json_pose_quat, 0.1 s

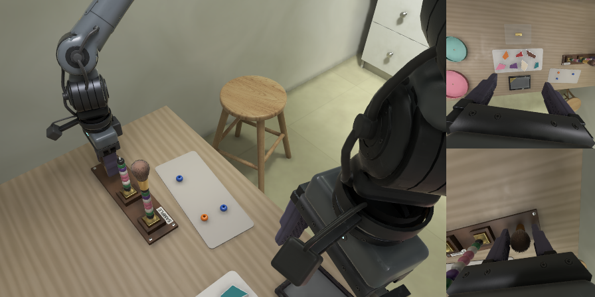R 334 -534 43, 0 0 -100, -41 -91 0, 46. L 536 14 375, 4 -17 -98, -53 -84 12, 94. Base. Camera 753 34 759, -60 -36 -71, -52 86 0
{"right": {"position": [0.334, -0.534, 0.043], "rotation": [0.000, -0.978, 0.209, -0.002], "gripper": 0.046}, "left": {"position": [0.536, 0.014, 0.375], "rotation": [0.076, 0.958, -0.273, 0.043], "gripper": 0.094}, "base": [0.000, 0.000, 0.000]}

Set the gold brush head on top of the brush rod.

{"right": {"position": [0.334, -0.534, 0.044], "rotation": [-0.001, -0.978, 0.210, -0.002], "gripper": 0.029}}
